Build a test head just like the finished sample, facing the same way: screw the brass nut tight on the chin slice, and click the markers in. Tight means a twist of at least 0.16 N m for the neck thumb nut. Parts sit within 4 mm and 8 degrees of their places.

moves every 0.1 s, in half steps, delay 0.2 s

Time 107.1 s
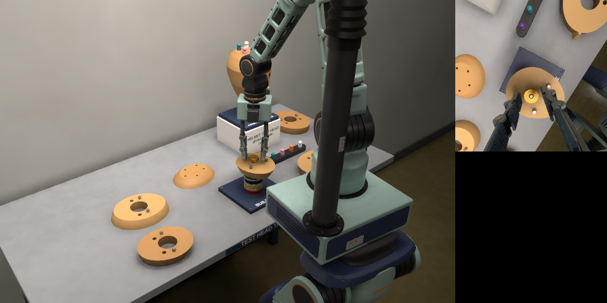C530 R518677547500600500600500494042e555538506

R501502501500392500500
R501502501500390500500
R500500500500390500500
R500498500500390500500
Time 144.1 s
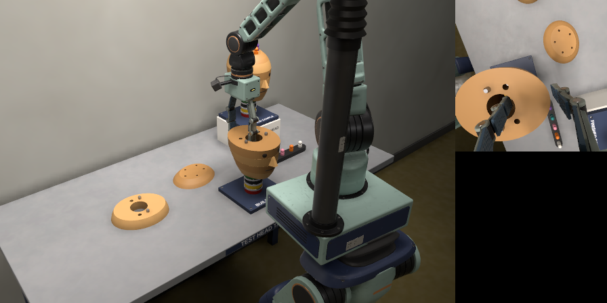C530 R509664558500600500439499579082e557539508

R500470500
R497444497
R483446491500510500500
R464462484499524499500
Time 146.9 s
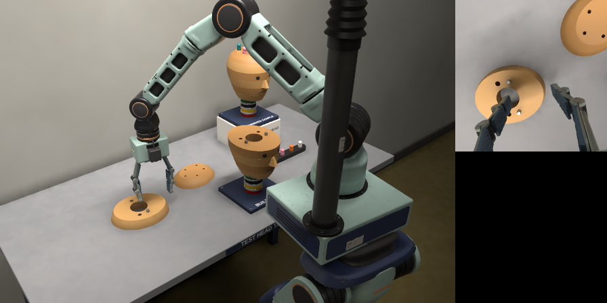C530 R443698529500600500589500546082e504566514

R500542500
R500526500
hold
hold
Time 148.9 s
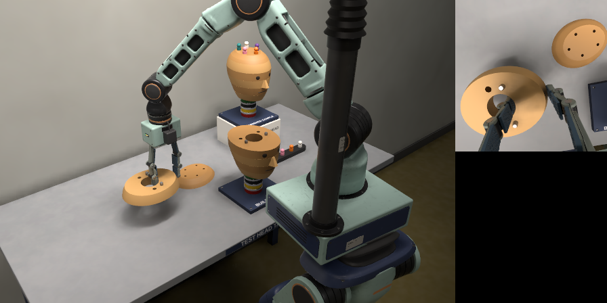C530 R454683533500600501572500570064e515557515

R568414530500442500500
R571416530500442500500
R575422532499440499500
R579428534499438499500
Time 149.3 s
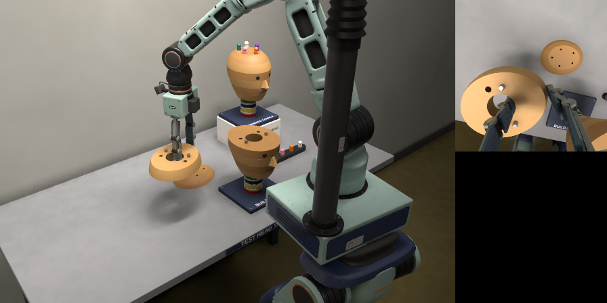C530 R468664539499600501535500594064e534546513

R585440537499434499500
R590454537499430499500
R593478537499430499500
R590498537500434500500
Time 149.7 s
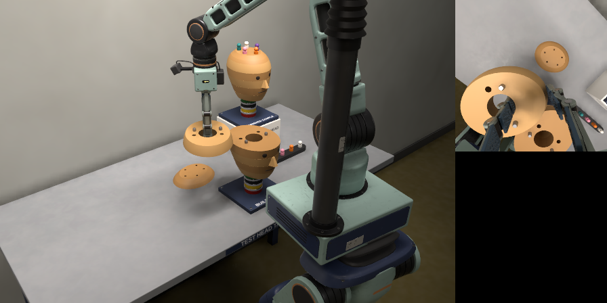C530 R486650547499600500487500599064e550539505

R576514531500444500500
R556520520499460499500
R528514510500478497500
hold
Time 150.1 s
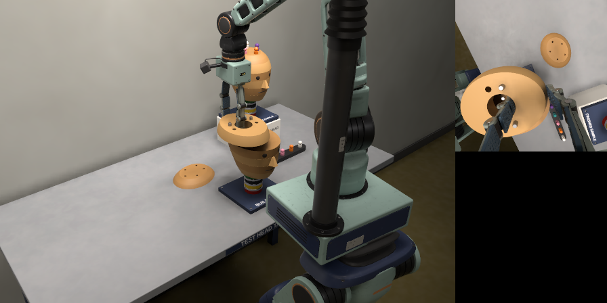C530 R504651554499600500445499583064e557536499

hold
hold
R512504513
R523510525
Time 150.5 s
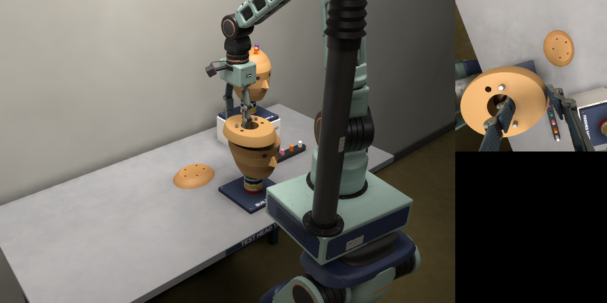C530 R506652555500600501439499579064e558536499

R520516519
R508516506499502499500
R500514500
R500514500
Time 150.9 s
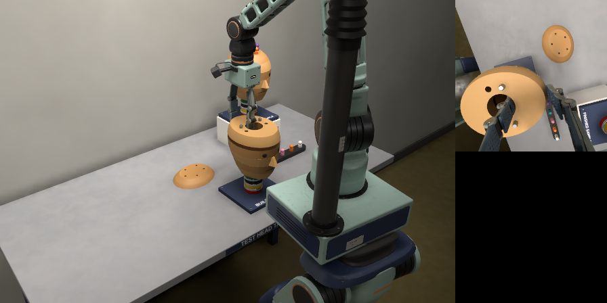C530 R510655558500600500440500580064e558537501

hold
R500502500
hold
hold
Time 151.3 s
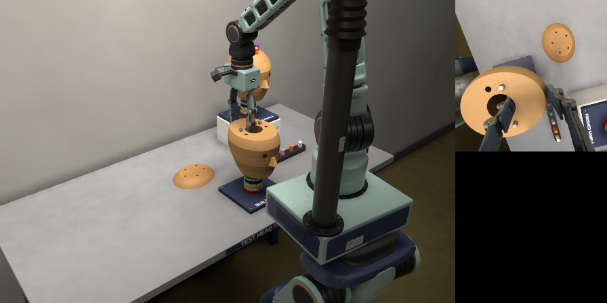C530 R510657558500600500440500580064e557537503

R500498500
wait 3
R500500500500500500516
R500502500
hold
hold
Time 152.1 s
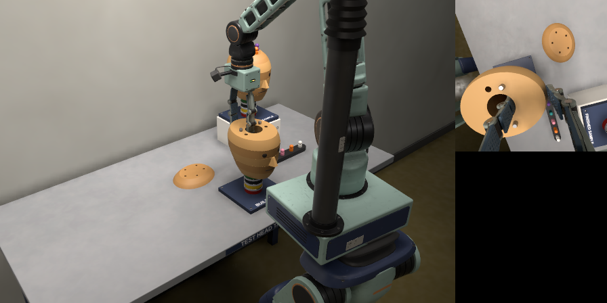C530 R510657558500600500440500580066e557537503

hold
hold
R500470500
R503440503
R513440515500498500500
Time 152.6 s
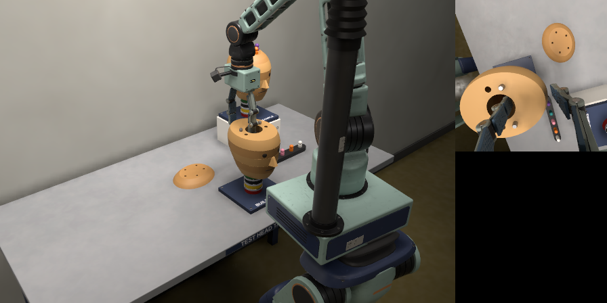C530 R510657558500600500440500580080e557537503

R530456533500496500493
R552478561500496500500
R570498577500496500480
R575534583
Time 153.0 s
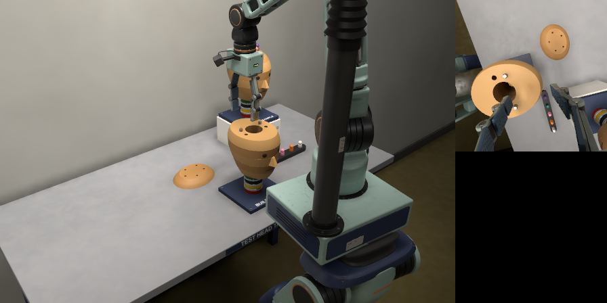C530 R513646562500600501439499579079e559536498

R568566576500500500480
R560588567500502500500
R557600559501504499482
R550606552501506499500
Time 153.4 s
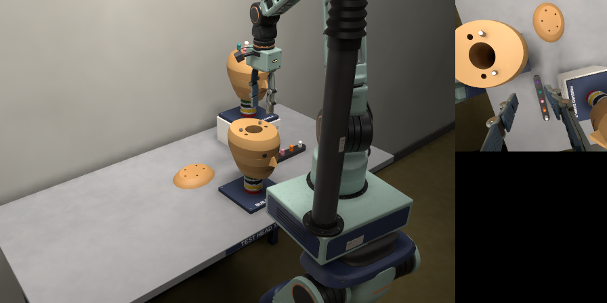C530 R528652579500600500437500578054e561538509

R546608548501506499492
R546610548503506500500
R542604543503506500500
R534586534503506500500
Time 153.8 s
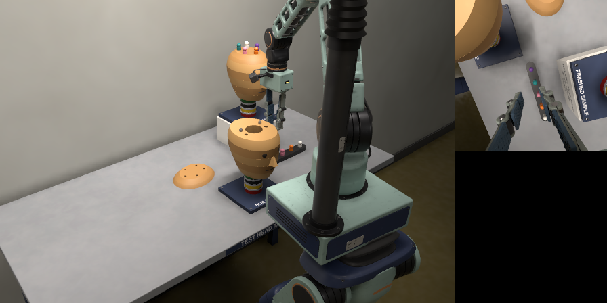C530 R540674591500600499440501580034e562547529

R524564527503504500500
R512534513
R503510503
hold
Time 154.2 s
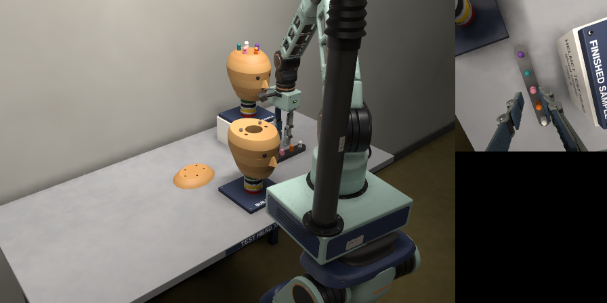C530 R547693599500600499444501583034e564557543

hold
R497520503
R496540504500500500494
R497546503
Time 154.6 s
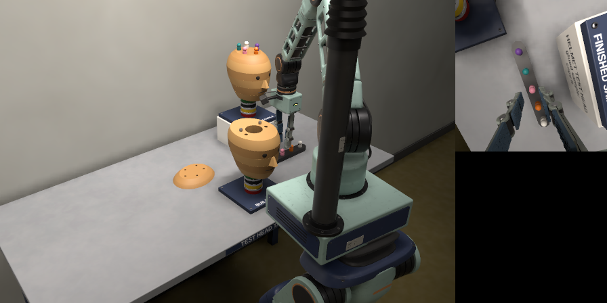C530 R548695599500600500444500583034e564558545

R500540500
R500524500
hold
hold
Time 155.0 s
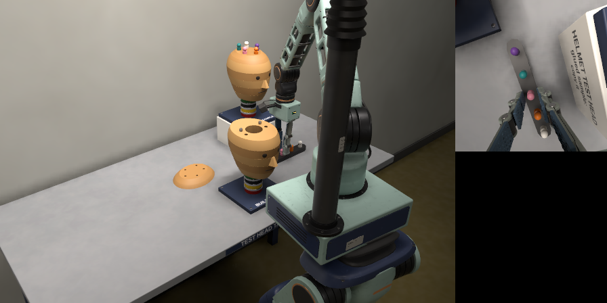C530 R547703599500600500444500583028e563563549

R500500497500502500472
hold
R500500500500500500500
hold
